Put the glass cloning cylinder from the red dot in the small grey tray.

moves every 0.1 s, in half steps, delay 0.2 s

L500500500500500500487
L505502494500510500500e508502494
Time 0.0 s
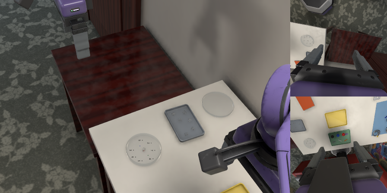C550 R545611293500600500544500410094e518554213 L465612383500600500456500590094e423523319

L516508485500528500476e516502488
L536520465500546500500e516502488
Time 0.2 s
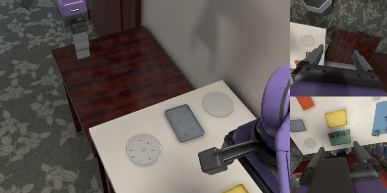C550 R545611293500600500544500410094e518554213 L465612382500600500458500591081e423523318

L556532444500558500488e515502493
L575544427500568500500e519506498
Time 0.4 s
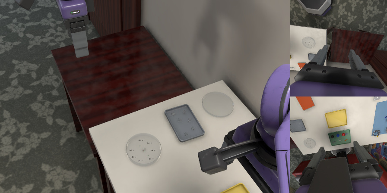C550 R545611293500600500544500410094e518554214 L468614380500600500470500595069e425523317

L588554414500576500487
L595564407500582500500
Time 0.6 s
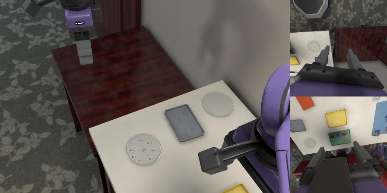C550 R545611293500600500544500410094e518554214 L474617374500600500489500599057e426523317

L596572405499586498488
L593578408499588498500
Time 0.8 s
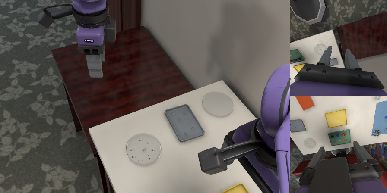C550 R545611293500600500544500410094e518554214 L483623366499600500515500599044e430525317

L589586413499588498492
L580594420499586498500
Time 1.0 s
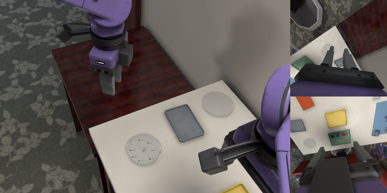C550 R545611293500600500544500410094e518554213 L491630357499600500541500591032e434527319

L570602431499582498500
L554602446499576498500
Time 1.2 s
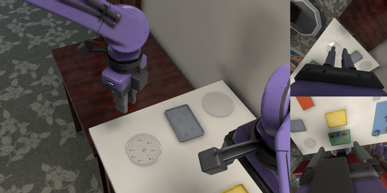C550 R545611293500600500544500410094e518554213 L498638350499600500564501577024e440530322

L537594463500570497500
L520574480500556497500e542540521
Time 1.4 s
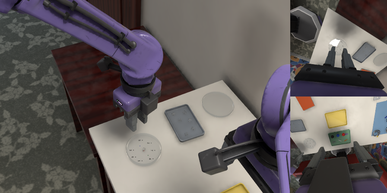C550 R545611293500600500544500410094e518554213 L504647344499600500581501559024e447535324

L509552493500542497500e527528515
L503530498500526497500
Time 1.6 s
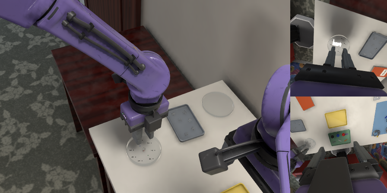C550 R545611293500600500544500410094e518554213 L506655342499600500591501542024e451539327

L502514499
hold
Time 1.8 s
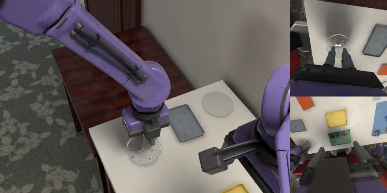C550 R545611293500600500544500410094e518554213 L507658342500600500594500533024e452541327

L500502500500500500500
hold
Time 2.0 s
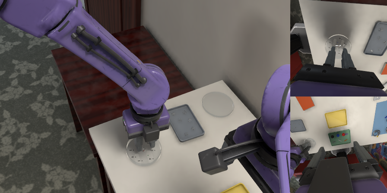C550 R545611293500600500544500410094e518554213 L507659342500600500595500531024e453541328

hold
L500504500
L498512501
L498522501
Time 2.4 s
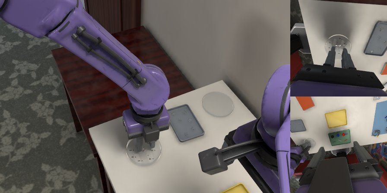C550 R545611293500600500544500410094e518554213 L507659342500600500595500532024e453541328

L500530500
L500528500
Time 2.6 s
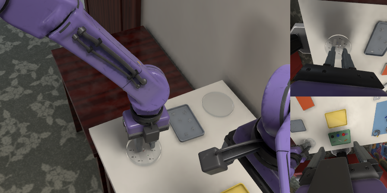C550 R545611293500600500544500410094e518554213 L507660342500600500595500532024e454542328

L500522500
L500512500
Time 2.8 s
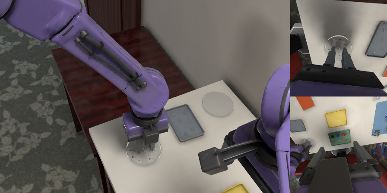C550 R545611293500600500544500410094e518554213 L507663342500600500595500532024e455544329

hold
hold
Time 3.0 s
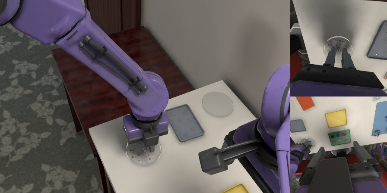C550 R545611293500600500544500410094e518554214 L507665342500600500595500532024e456545329

L500500500500500500483
hold
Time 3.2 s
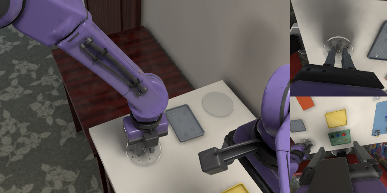C550 R545611293500600500544500410094e518554214 L507665342500600500595500532024e456545329

hold
hold
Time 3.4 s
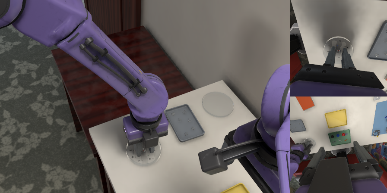C550 R545611293500600500544500410094e518554214 L507665342500600500595500532007e456545329

hold
L499500498500500500497
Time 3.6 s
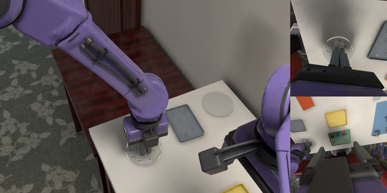C550 R545611293500600500544500410094e518554214 L507666342500600500595500532007e456545329

L499500498500500500504
hold
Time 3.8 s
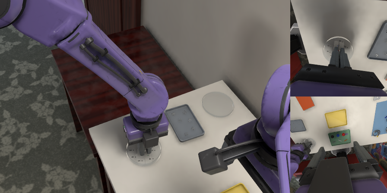C550 R545611293500600500544500410094e518554214 L507665342500600500595500532007e456545329

hold
hold
hold
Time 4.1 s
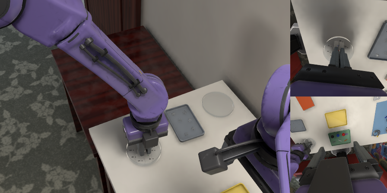C550 R545611293500600500544500410094e518554214 L507666342500600500595500532008e456545329

L501490502
L502478503
L512460509
L523448517
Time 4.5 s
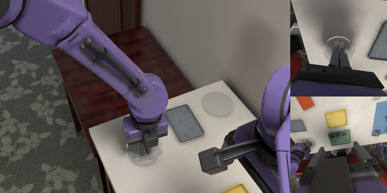C550 R545611293500600500544500410094e518554214 L507665342500600500595500532008e455544329

L550446535
L572454550
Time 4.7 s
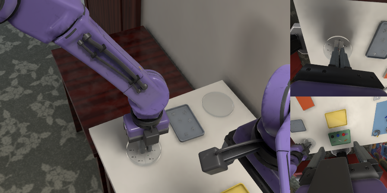C550 R545611293500600500544500410094e518554214 L508661343500600500595500532008e454543329

L591474561
L593494565
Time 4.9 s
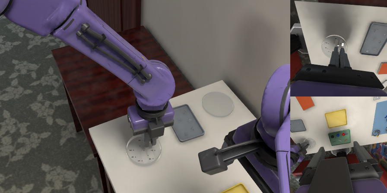C550 R545611293500600500544500410094e518554213 L512656346500600500595500532008e454544331

L583514558
L566526545
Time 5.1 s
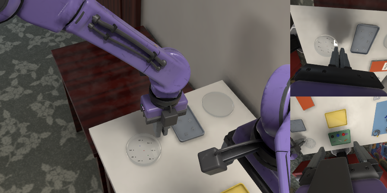C550 R545611293500600500544500410094e518554213 L521654351499600500595501532008e458550334

L542530528
L524528514
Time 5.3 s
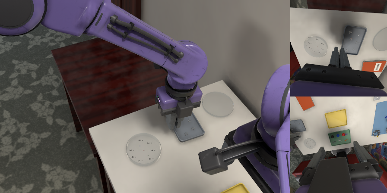C550 R545611293500600500544500410094e518554213 L528655357499600500595501532008e462557336

L509518505
hold
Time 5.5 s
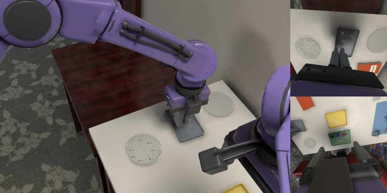C550 R545611293500600500544500410094e518554213 L532658359500600500595501532008e463560337

L500502500
hold
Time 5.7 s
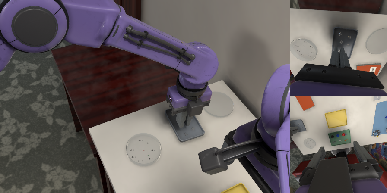C550 R545611293500600500544500410094e518554213 L532659360500600500595500532008e464561337

hold
L502508499
L502516499
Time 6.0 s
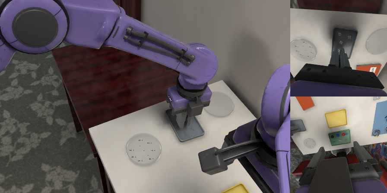C550 R545611293500600500544500410094e518554213 L532659360500600500595500532008e464561337

L502524499
L500526500
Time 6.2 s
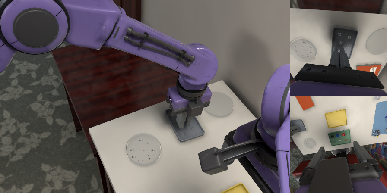C550 R545611293500600500544500410094e518554214 L532661359500600500595500532008e464562337

L500522500
L499516498
